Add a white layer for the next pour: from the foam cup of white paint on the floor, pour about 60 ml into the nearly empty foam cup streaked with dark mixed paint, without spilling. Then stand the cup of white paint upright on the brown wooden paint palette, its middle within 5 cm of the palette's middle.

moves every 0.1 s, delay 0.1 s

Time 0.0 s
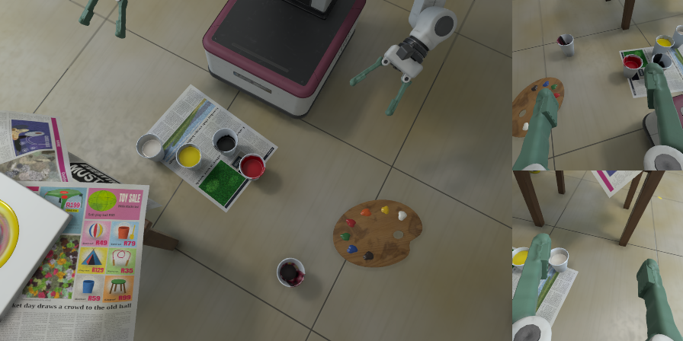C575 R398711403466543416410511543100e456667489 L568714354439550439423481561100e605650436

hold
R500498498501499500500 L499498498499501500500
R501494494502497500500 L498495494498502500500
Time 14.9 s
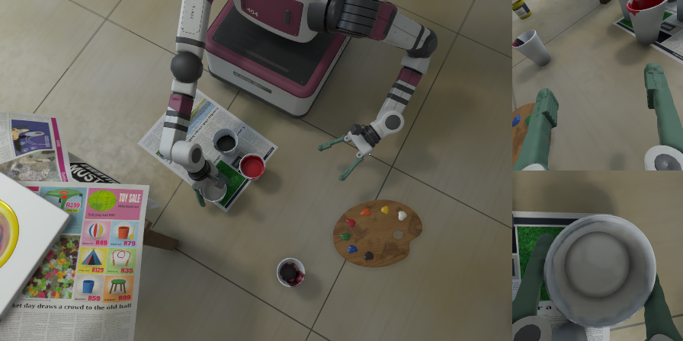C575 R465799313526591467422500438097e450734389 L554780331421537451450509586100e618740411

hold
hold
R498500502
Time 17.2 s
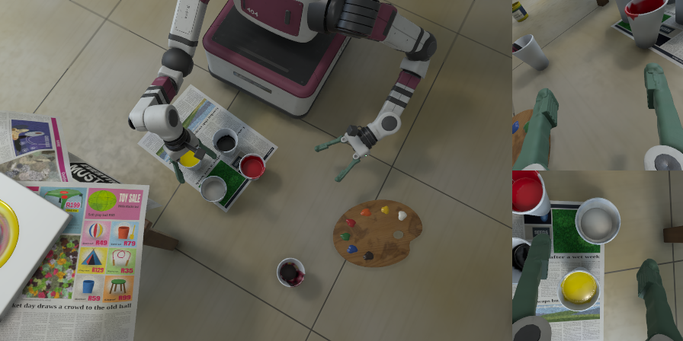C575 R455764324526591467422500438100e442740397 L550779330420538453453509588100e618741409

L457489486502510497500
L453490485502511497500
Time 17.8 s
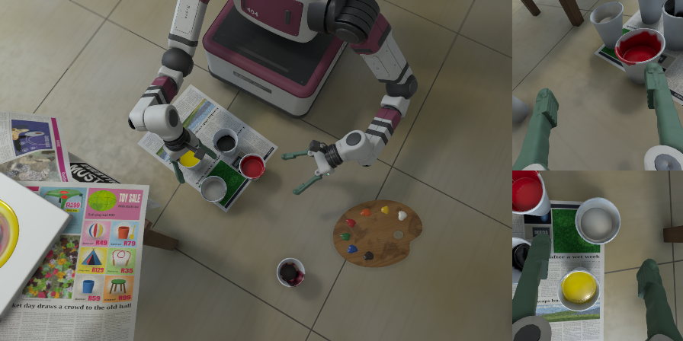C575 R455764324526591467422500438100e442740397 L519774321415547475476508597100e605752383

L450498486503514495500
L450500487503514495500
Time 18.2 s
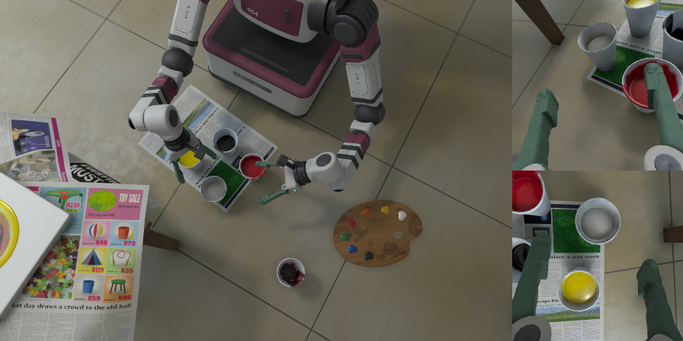C575 R455764324526591467422500438100e442740397 L497773315415553495498505600100e582758365

L458507492502515494500
L465508494502513495500
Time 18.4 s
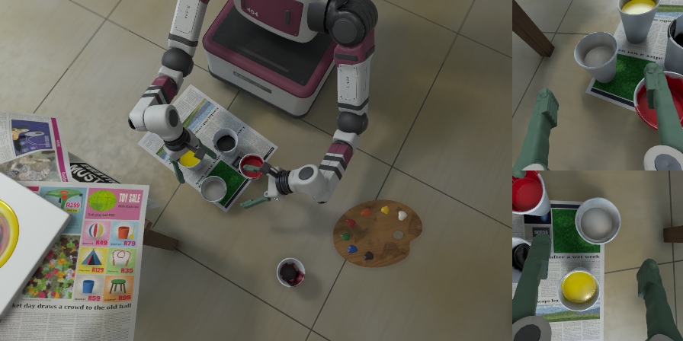C575 R455764324526591467422500438100e442740397 L486775312418557507510503599100e569757357

L477507496502509497500
L487505498501505498500
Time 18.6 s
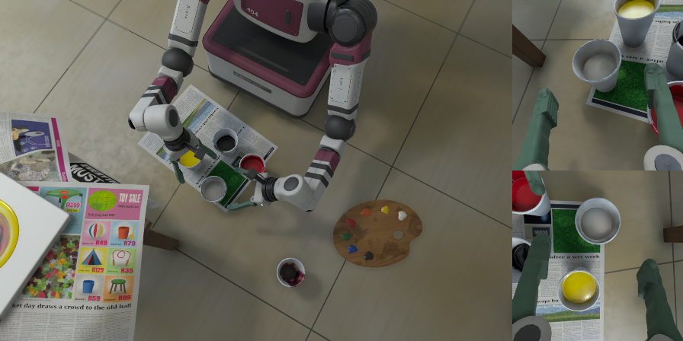C575 R455764324526591467422500438100e442740397 L479776311421559516520501598100e558753352

L494503499
hold
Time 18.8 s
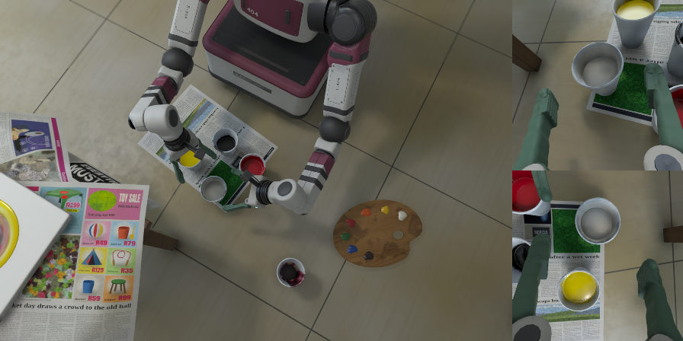C575 R455764324526591467422500438100e442740397 L477777311422560518523500597100e554751350

hold
L500506500
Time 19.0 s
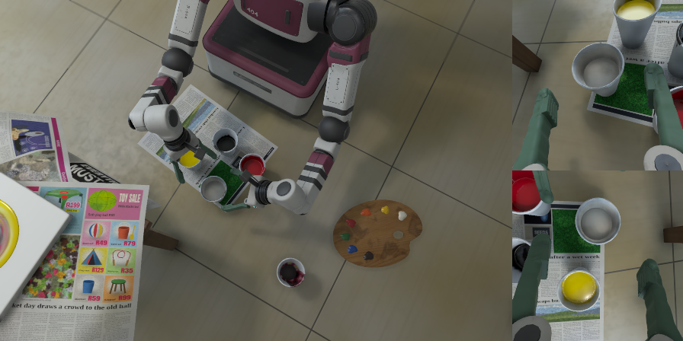C575 R455764324526591467422500438100e442740397 L477778311422560518523500597100e554751349

L498514500
L494524502
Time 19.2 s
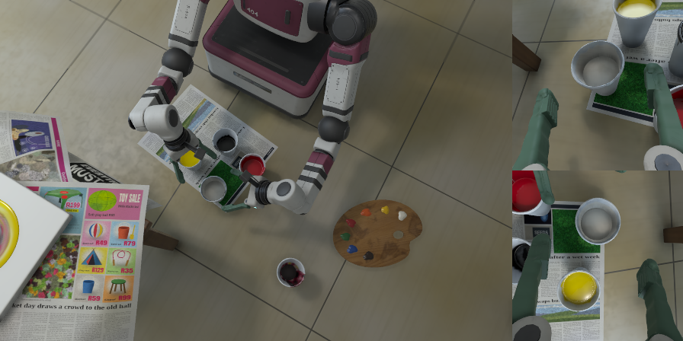C575 R456764324526591467422500438100e442740397 L477780311422560518523500597100e553752350

L489532503
L483536503
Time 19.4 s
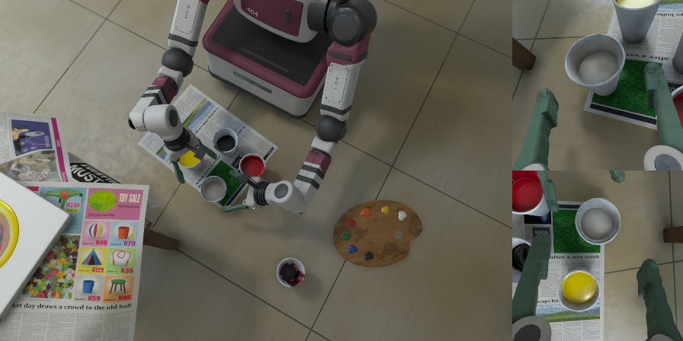C575 R455764324526591467422500438100e442740397 L475786312422560518523500597100e552752351

L478535504
L476528506
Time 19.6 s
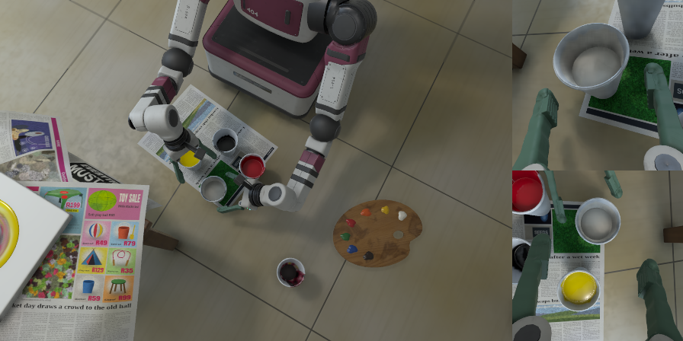C575 R455764324526591467422500438100e442740397 L471794312422560518523500597100e548752351

L477520506
L481512504
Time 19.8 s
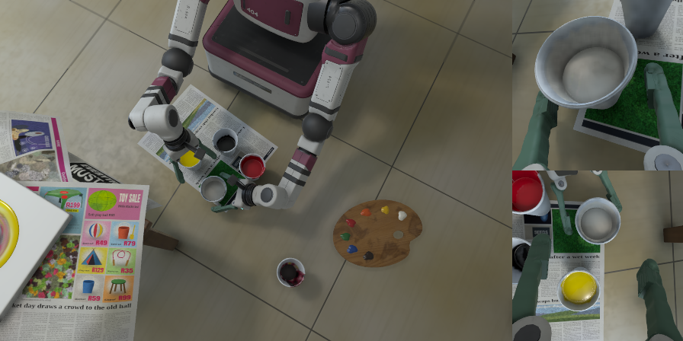C575 R455764324526591467422500438100e442740397 L467799314422560518523500597100e542751351

L485507503
L489504501
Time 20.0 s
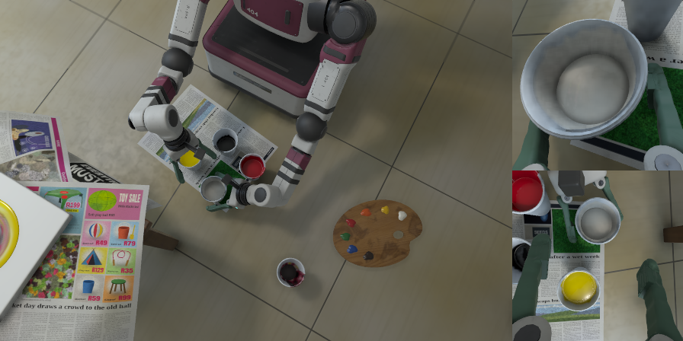C575 R455764324526591467422500438100e442740397 L461802315422560518523500597100e537749351

L493502501500500499500
hold
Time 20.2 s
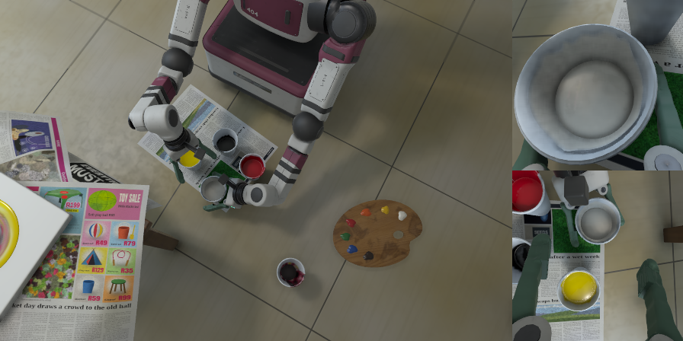C575 R455764324526591467422500438100e442740397 L459803315422560518523500597100e535747350

hold
hold
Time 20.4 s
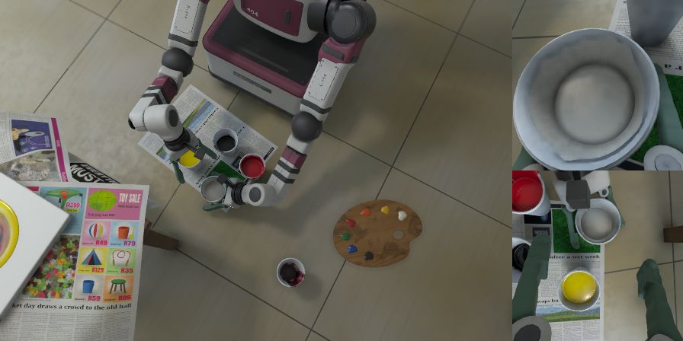C575 R455764324526591467422500438100e442740397 L459803315422560518523500597100e534747350

hold
L500500500500500500490
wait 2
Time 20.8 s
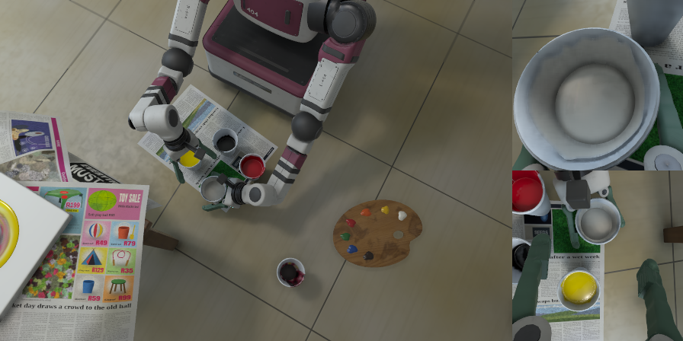C575 R455764324526591467422500438100e442740397 L459803315422560518523500597100e534747350

hold
L500500499500500500480
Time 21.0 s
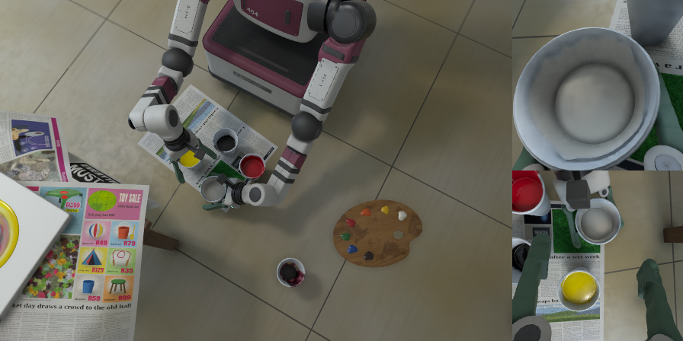C575 R455764324526591467422500438100e442740397 L459803315422560518523500597091e534747350

hold
hold
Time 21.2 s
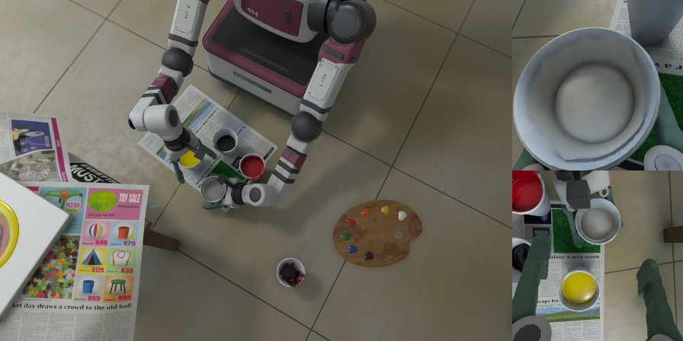C575 R455764324526591467422500438100e442740397 L459803315422560518523500597089e534746350

hold
hold
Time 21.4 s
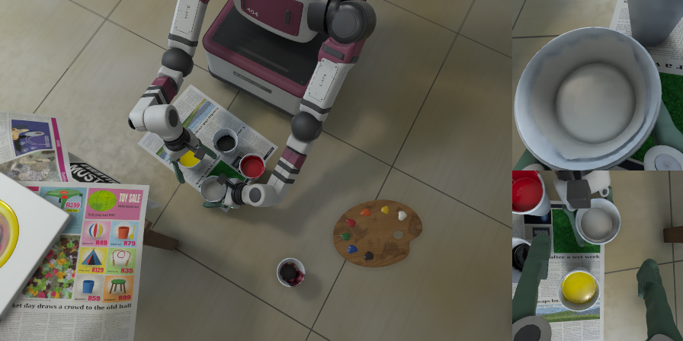C575 R455764324526591467422500438100e442740397 L459803315422560518523500597075e533746350

hold
L500499500
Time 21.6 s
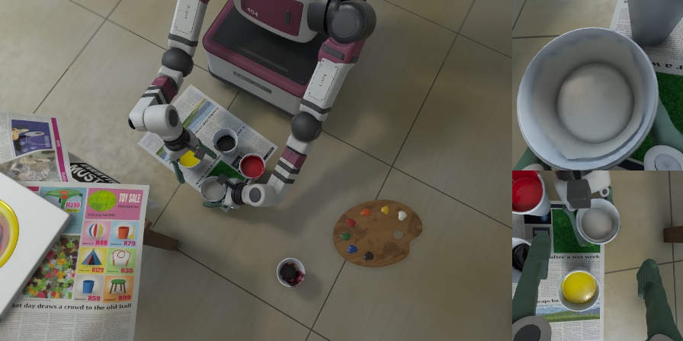C575 R455764324526591467422500438100e442740397 L459803315422560518523500597071e533746350

L502496498
L504492496
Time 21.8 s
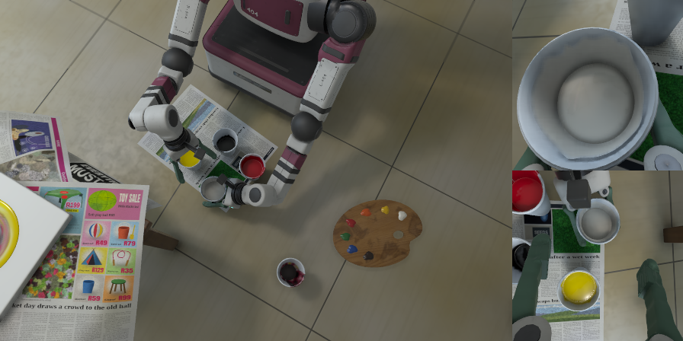C575 R455764324526591467422500438100e442740397 L459803315423561518523500597071e534746350

L508484491
L512476486
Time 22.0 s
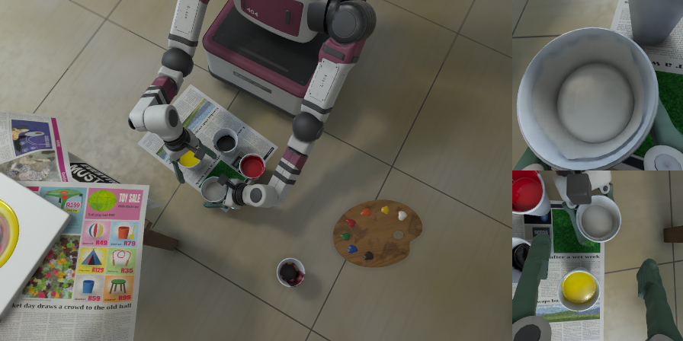C575 R455764324526591467422500438100e442740397 L460801314423561518523500597071e535747350

L516469481500498500500
L518465478500496501500
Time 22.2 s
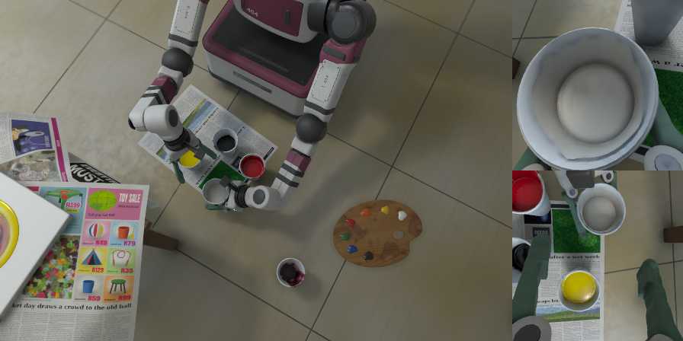C575 R455764324526591467422500438100e442740397 L462798312422561518523500597071e538747348

L520463475500493501500
L522463474500490500500
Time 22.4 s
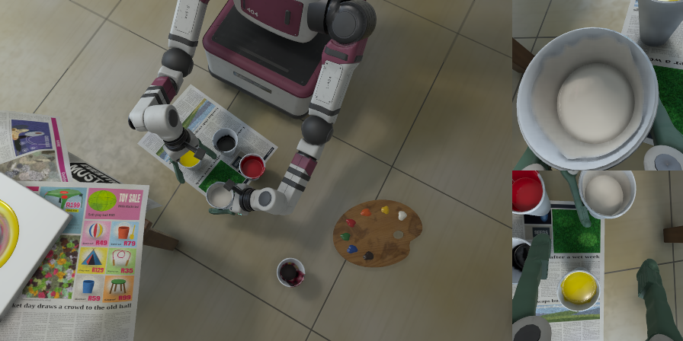C575 R455764324526591467422500438100e442740397 L466788306422560515519500598071e542747347

L522465473500487500500
L521468473500484500500
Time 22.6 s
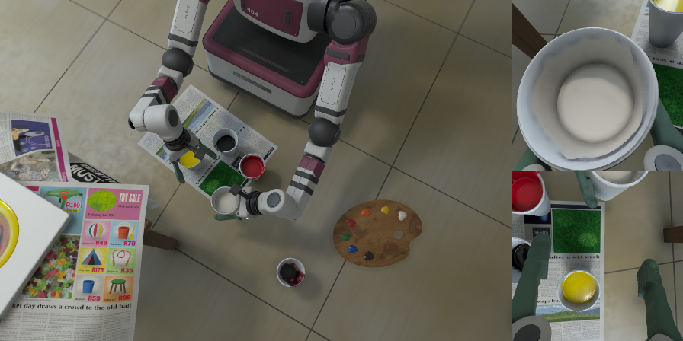C575 R455764324526591467422500438100e442740397 L471780300421561509512500599071e547746345

L520473474500483500500
L519478476500483501500
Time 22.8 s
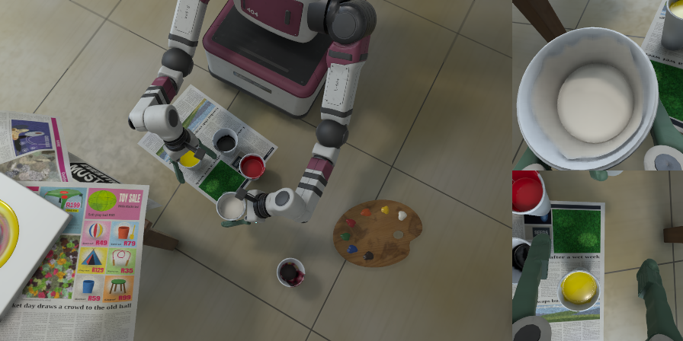C575 R455764324526591467422500438100e442740397 L475775296420561502503500600071e552746344

L517482478501483501500
L515485481501483502500
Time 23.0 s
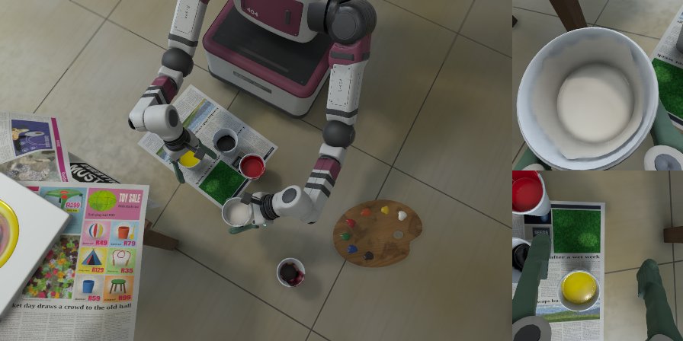C575 R455764324526591467422500438100e442740397 L480768289421560489487500599071e556745343

L514488482502483503500
L514491482504483503500
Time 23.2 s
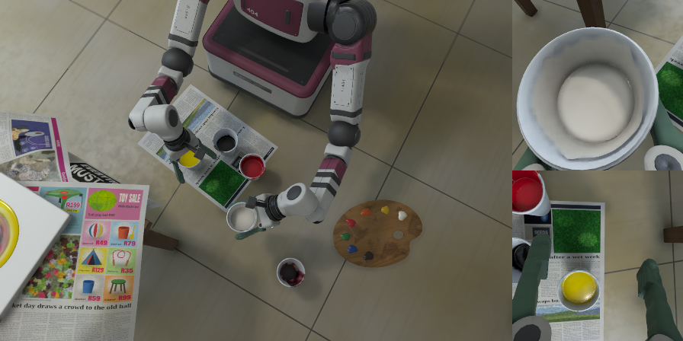C575 R455764324526591467422500438100e442740397 L484765284422560480474499596071e560745343

L514494484505484503500
L513496485506484504500
